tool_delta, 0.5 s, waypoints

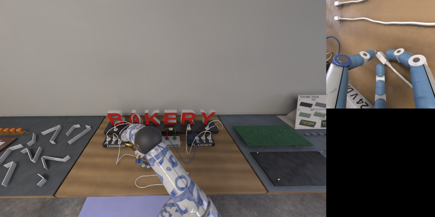R -66 696 373, 63 74 -25, -68 68 29, 24, tips 0 -20 147, 17 10 146, -18 10 147. Base. Camera 716, 0 58 82, 100 0 0

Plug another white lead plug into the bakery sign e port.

R500500503500500500491t500505500i496498501m504498499 B500500500
